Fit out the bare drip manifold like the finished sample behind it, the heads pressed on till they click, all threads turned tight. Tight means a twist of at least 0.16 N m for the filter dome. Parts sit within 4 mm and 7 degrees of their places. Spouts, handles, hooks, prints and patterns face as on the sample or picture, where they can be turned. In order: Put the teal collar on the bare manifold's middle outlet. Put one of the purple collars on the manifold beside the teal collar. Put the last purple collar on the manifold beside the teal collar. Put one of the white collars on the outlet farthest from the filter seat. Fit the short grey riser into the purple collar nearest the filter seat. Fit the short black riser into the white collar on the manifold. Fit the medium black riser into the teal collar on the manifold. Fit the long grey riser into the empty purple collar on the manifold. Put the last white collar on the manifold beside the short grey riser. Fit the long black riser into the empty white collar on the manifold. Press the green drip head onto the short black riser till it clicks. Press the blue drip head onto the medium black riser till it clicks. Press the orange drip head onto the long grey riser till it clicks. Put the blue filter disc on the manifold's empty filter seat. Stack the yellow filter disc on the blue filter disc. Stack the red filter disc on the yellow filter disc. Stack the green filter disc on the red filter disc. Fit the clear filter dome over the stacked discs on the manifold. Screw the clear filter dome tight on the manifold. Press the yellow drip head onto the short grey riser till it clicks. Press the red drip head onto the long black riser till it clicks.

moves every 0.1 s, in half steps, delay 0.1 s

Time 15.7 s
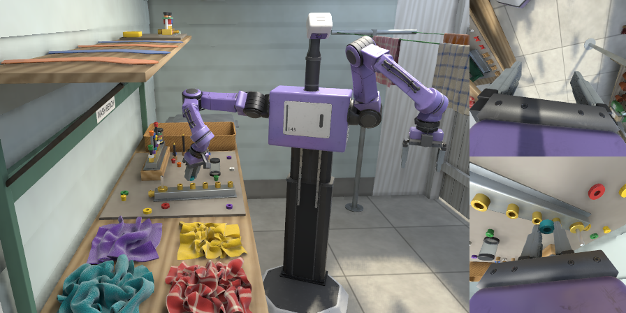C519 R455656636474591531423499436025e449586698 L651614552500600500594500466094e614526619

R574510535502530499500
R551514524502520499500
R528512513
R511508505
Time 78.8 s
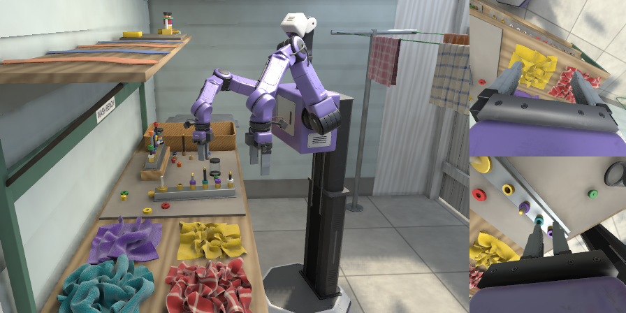C519 R463641658501600499542500591021e481566741 L518614552500600500528500404094e550526622

R484494625
R484496625
R487498626
R485498627
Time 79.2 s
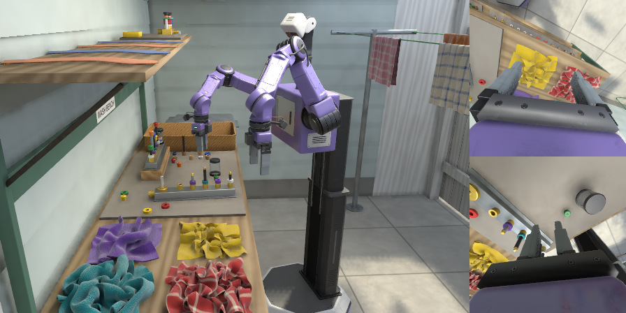C519 R460639681501600499541501591028e486565762 L518614552500600500528500404094e550526622

R486500629503500501500
R485502630
R484504628
R485504627
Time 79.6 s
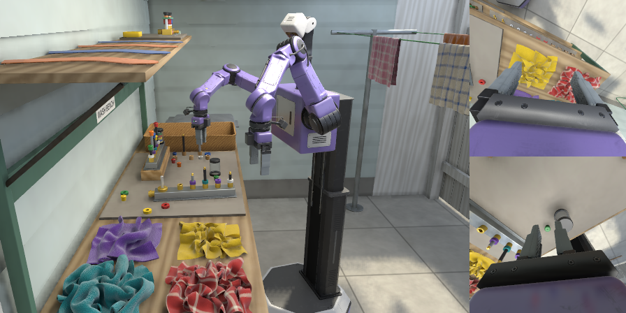C519 R457638705500600499542501591028e496568780 L518614552500600500528500404094e550526622

R485506627
R485506627
R484508628
R484508628
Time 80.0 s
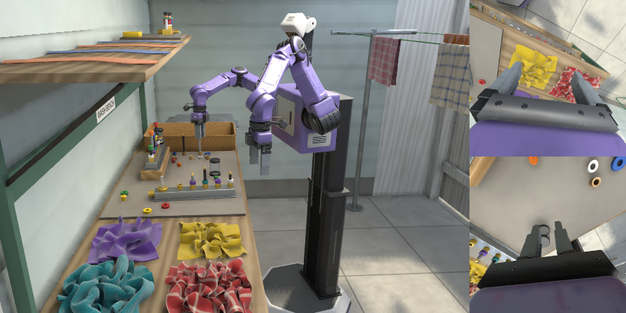C519 R454638728500600499541501591028e508574794 L518614552500600500528500404094e550526622

R484510628
R485510627
R485512627
R484514625
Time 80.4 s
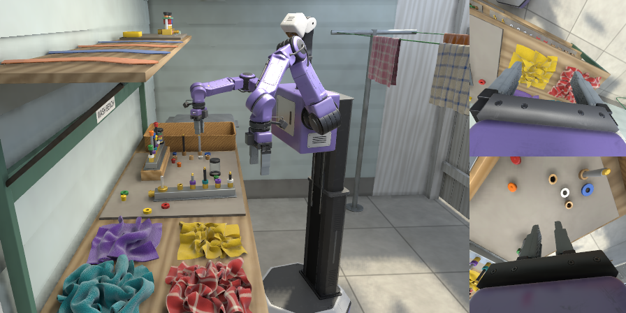C519 R450639751500600499541501591028e519585803 L518614552500600500528500404094e550526622

R485518622
R485520613
R491522588503500501500
R494520559
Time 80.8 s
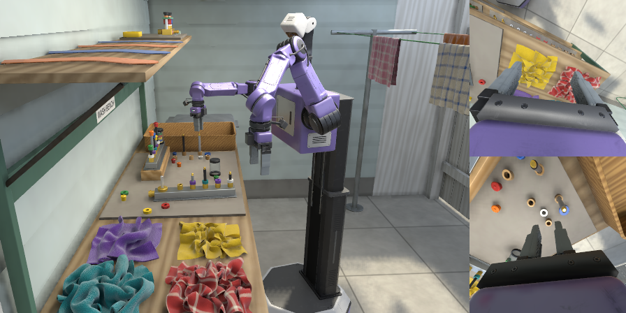C519 R448642773500600499541501591028e525593805 L518614552500600500528500404094e550526622

R496516531
hold
R499504503
hold
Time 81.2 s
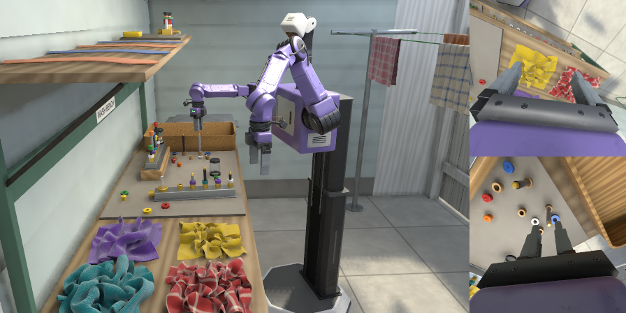C519 R447644778500600500541500591028e526594805 L518614552500600500528500404094e550526622

hold
R501518502
R501534504
R501550504
R499554503
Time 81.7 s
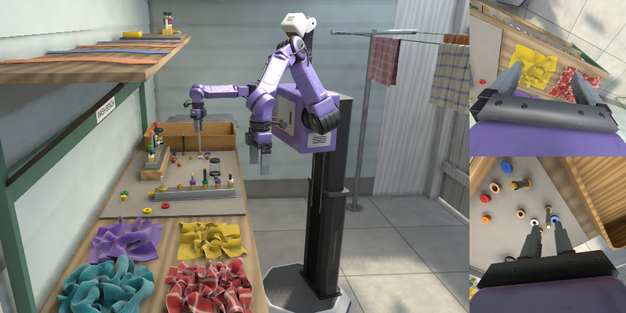C519 R447648779500600500541500591028e527595806 L518614552500600500528500404094e550526622

R500552500
R500542500
R500524500
R500512500
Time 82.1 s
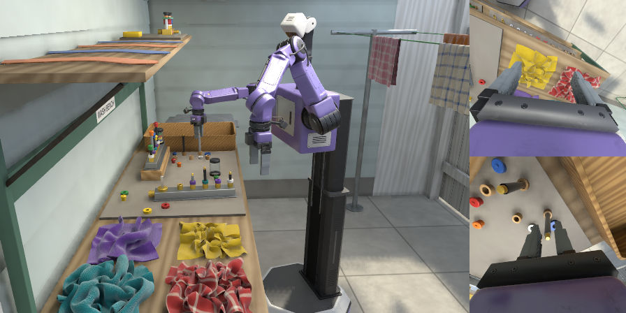C519 R447657779500600500541500591028e526595805 L518614552500600500528500404094e550526622

hold
hold
hold
R500502500500500500472
hold
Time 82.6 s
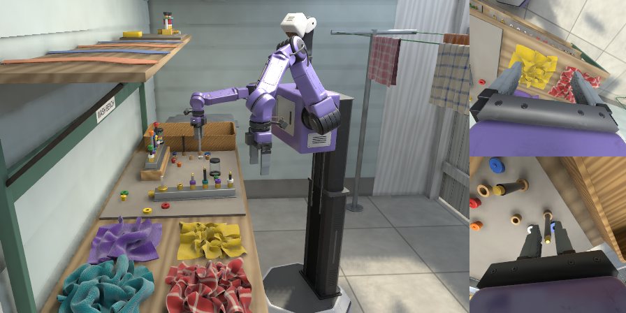C519 R447657779500600500541500591027e526595805 L518614552500600500528500404094e550526622

hold
hold
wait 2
R500484500
R501464497
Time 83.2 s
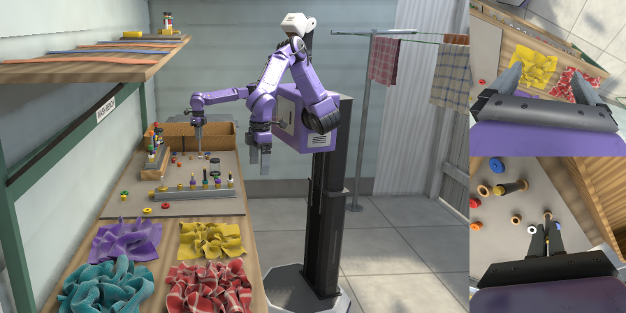C519 R447657779500600500541500591011e526595805 L518614552500600500528500404094e550526622

R505440478
R511430455
R518434421
R524448398
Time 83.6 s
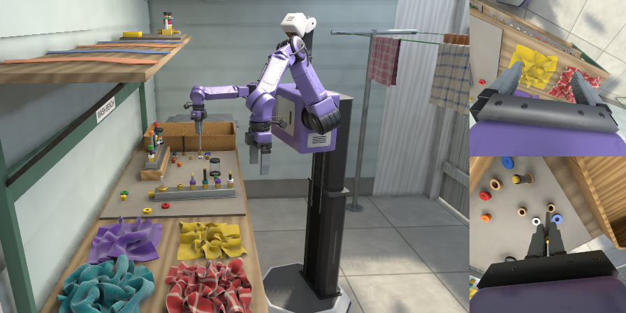C519 R449644772500600500542500591011e526593805 L518614552500600500528500404094e550526622

R528464383
R530472378
R530476378
R530480378
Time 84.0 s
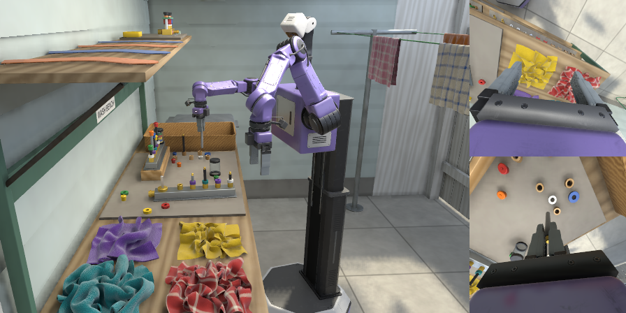C519 R454638750500600501541499591011e519584802 L518614552500600500528500404094e550526622

R530482375e447442463
R529482373
R529486373
R529486373
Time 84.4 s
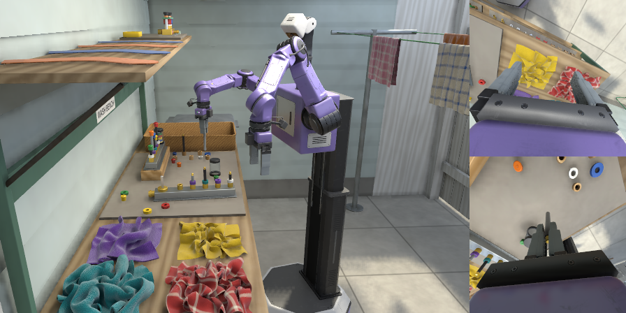C519 R460634727500600501541499591011e509573794 L518614552500600500528500404094e550526622

R530488375
R530488375
R529490373
R529492373
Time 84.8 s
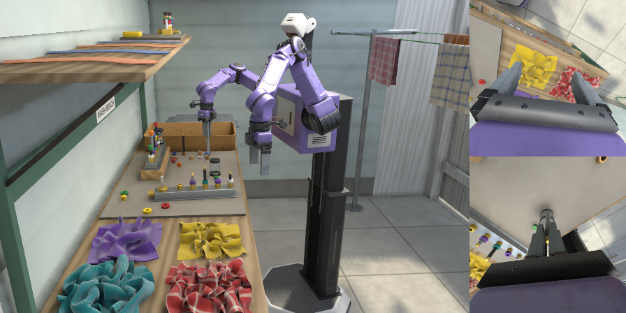C519 R465632704500600501541499591011e497564780 L518614552500600500528500404094e550526622

R529494373
R529496373
R529498373
R531498372
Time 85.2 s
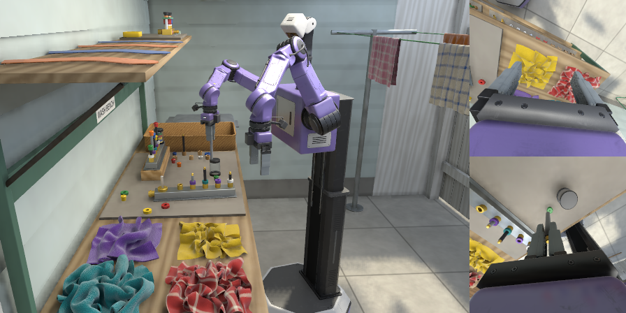C519 R471630681500600501541499591011e489559761 L518614552500600500528500404094e550526622

R531502372498500501500
R529504373
R527510377
R525516388
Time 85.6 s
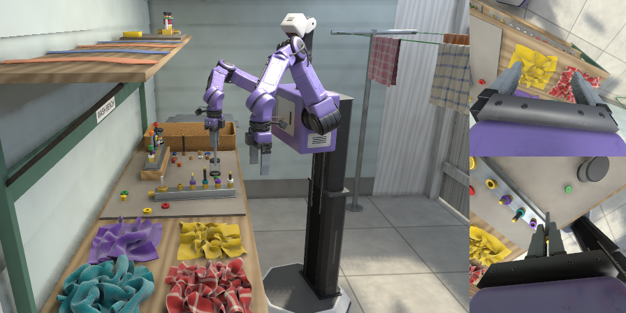C519 R477630658500600501541499591011e484559739 L518614552500600500528500404094e550526622

R519522416
R511524445
R504518473
R501510490
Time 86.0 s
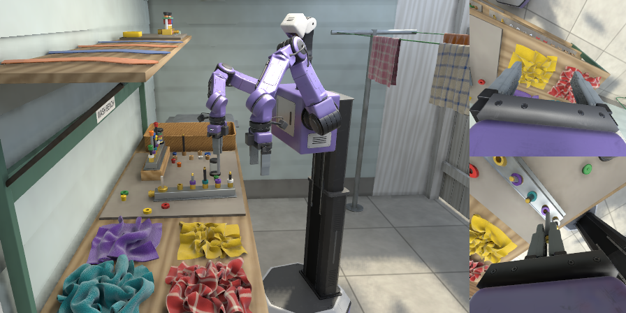C519 R480634646500600501541499591011e484561727 L518614552500600500528500404094e550526622

hold
hold
hold
R499516498
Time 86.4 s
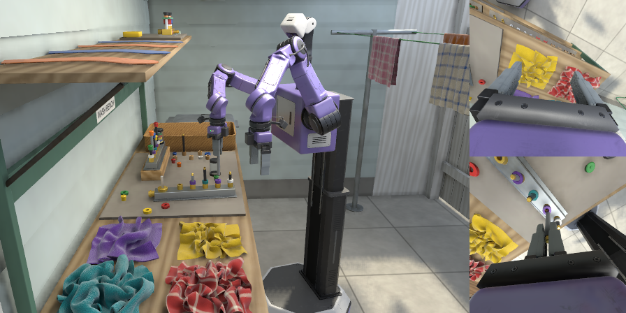C519 R480634645500600500541500591011e484561727 L518614552500600500528500404094e550526622

R496528498
R496534498
R497530499
R500528500
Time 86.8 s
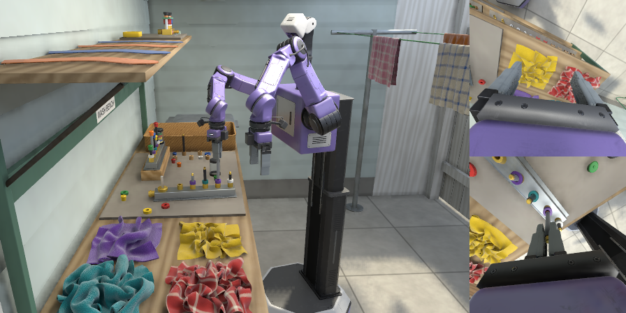C519 R479639645500600500541500591011e483564726 L518614552500600500528500404094e550526622

R500528500
R500530500
R500534500
R500536500
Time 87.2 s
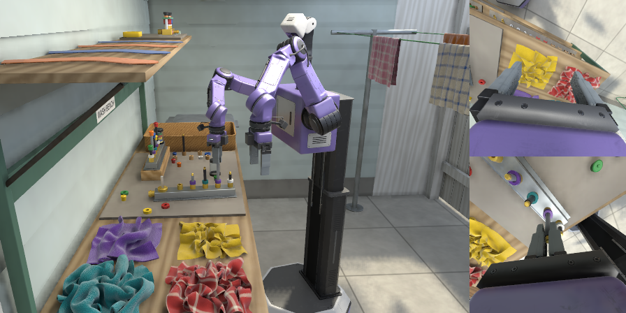C519 R479644645499600500541500591011e482566725 L518614552500600500528500404094e550526622

R501538502
R501542502
R501542502
R500532500
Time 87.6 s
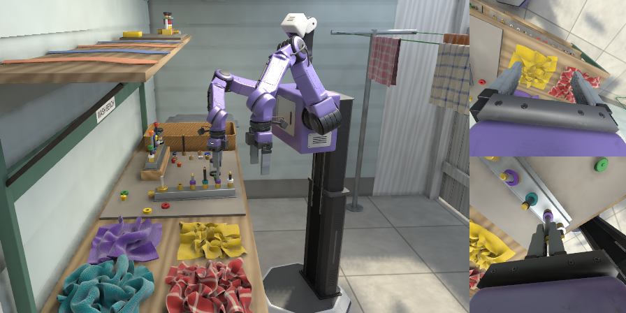C519 R479648645499600500542501591011e482569725 L518614552500600500528500404094e550526622

R501528502
hold
hold
hold
R498516501
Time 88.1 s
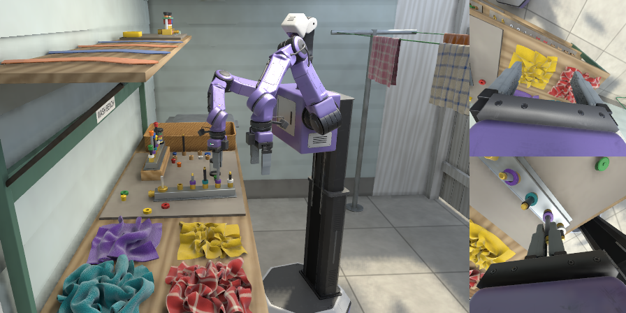C519 R479648645499600500541501591011e482569725 L519614552500600500528500404094e550526622

R498504501
R498502501
R501502502500500500510
R501502502500500500500
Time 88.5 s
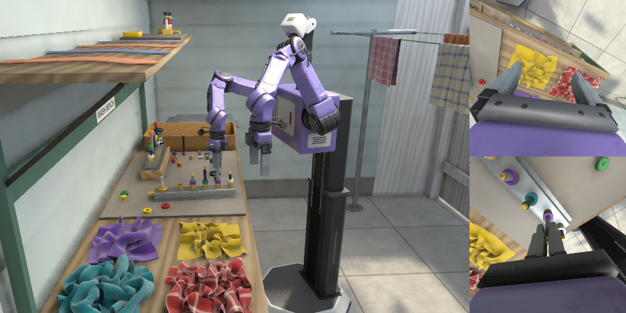C519 R479648645500600500541500591011e482569725 L518614552500600500528500404094e550526622

hold
hold
R500500500
R498484501
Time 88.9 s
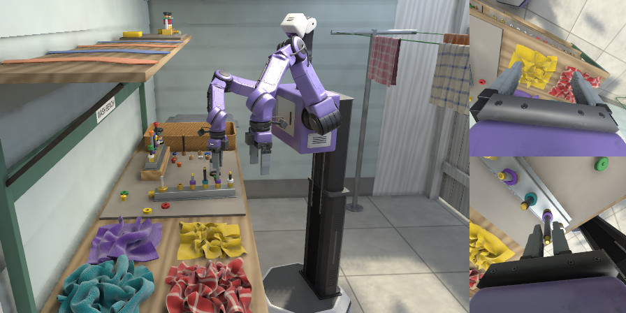C519 R479648645500600500541500591021e482569725 L518614552500600500528500404094e550526622

R498464504
R495442518
R492434539500496500500
R483452573500490500500
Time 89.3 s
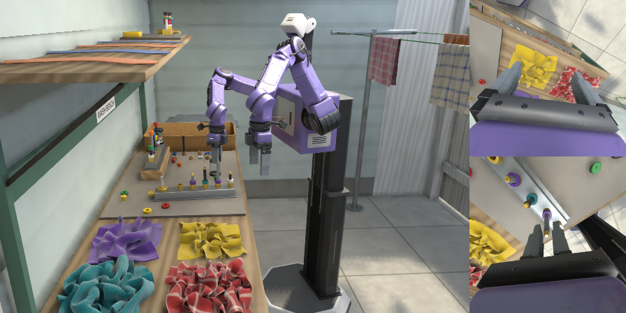C519 R478639648499600500541500591021e483564729 L518614552500600500528500404094e550526622

R477482604500486500500
R470510622500484500500
R469520628502484499522
R470526625502484499500
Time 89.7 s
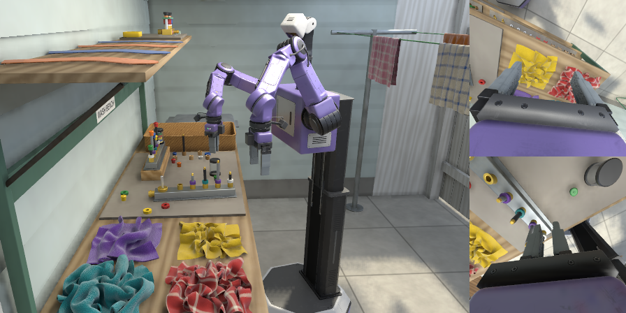C519 R473637668499600499532501595026e484562749 L518614552500600500528500404094e550526622

R471530624502484499500
R472532621502484499500
R471534624503484501500
R471538624503484501500
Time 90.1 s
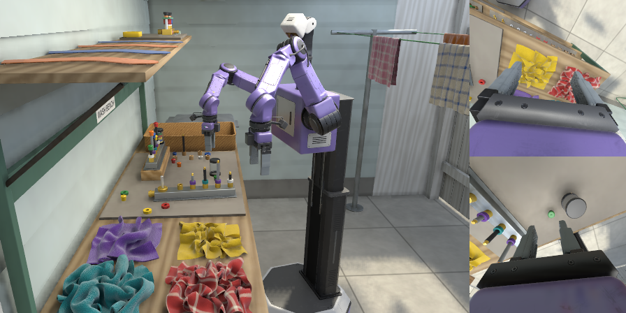C519 R468643691500600500522501598043e490565769 L518614552500600500528500404094e550526622

R471540624500486500500
R472540621500486500500
R472542621502484499500
R472542621503484501500
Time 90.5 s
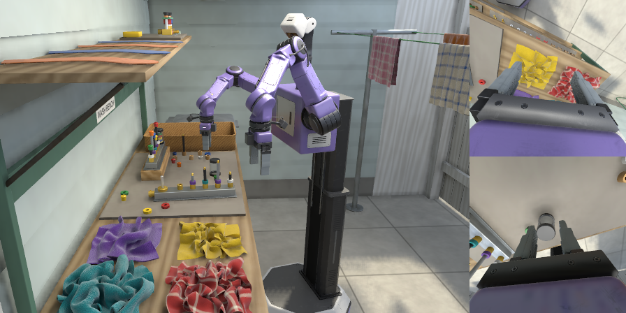C519 R462649714500600499512501599043e499572786 L518614552500600500528500404094e550526622

R472546621503484501500
R471548620503486501500
R471550620502486499500
R471552620502486499500
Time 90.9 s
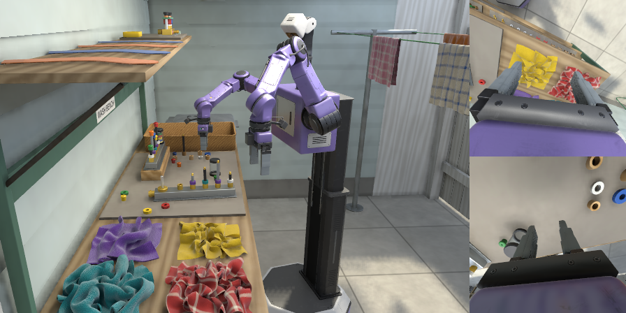C519 R457657735500600499503501600043e510580797 L518614552500600500528500404094e550526622

R473554619502484499500
R474558613503486501500
R476558602503488501500
R482554574503490501500
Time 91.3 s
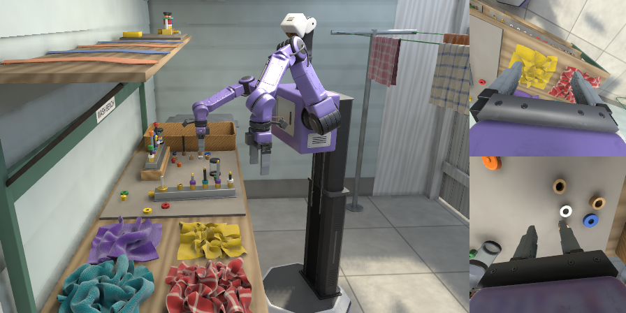C519 R452667756500600499494501600043e517587802 L518614552500600500528500404094e550526622

R489544548
R494528523
hold
hold
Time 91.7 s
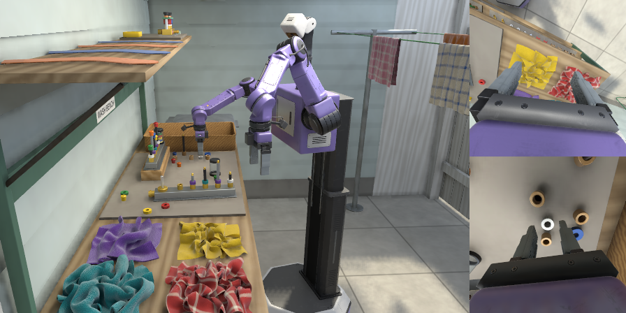C519 R450673762501600500491500600043e517588802 L518614552500600500528500404094e550526622

hold
R501516497
R501532497499498503500
R502542499
R500540500
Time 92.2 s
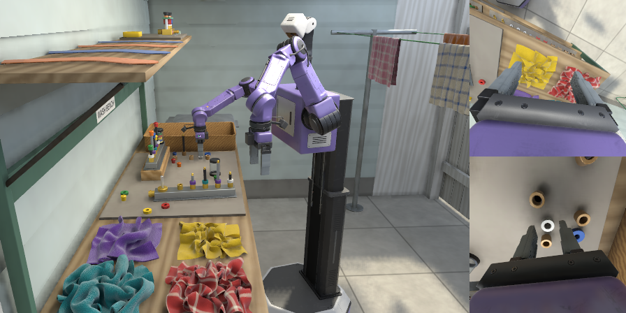C519 R450676762500600500490500600043e516587801 L518614552500600500528500404094e550526622

R500526500500500500500
hold
R500504500
hold
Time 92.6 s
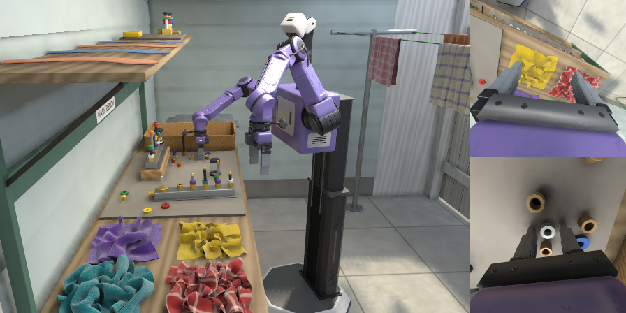C519 R450680762500600500490500600043e515587800 L518614552500600500528500404094e550526622

R500502500500500500460
R500502500500500500460
R500502500500500500474
hold
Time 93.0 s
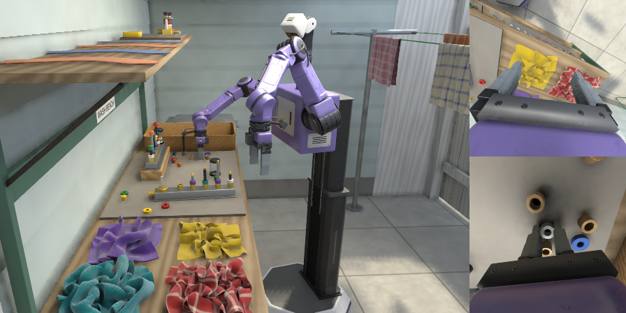C519 R450680762499600500490500600025e514587800 L518614552500600500528500404094e550526622

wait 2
R501486497
R499468491
R495448467
R494440439
